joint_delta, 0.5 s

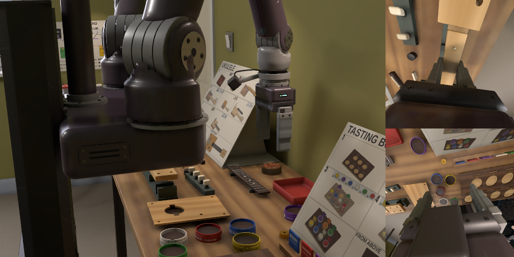R joints -38 24 27 102 0 28 38, 348 38 256, 0 0 -100, 0 -100 0, 94. L joints 73 62 17 88 0 12 16, 178 569 71, 0 0 -100, -100 1 0, 33. Torso joints 860. Base. Camera -103 -934 549, 26 94 -24, 96 -27 -3

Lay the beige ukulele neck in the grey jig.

L501527501478501494498490 B500500500
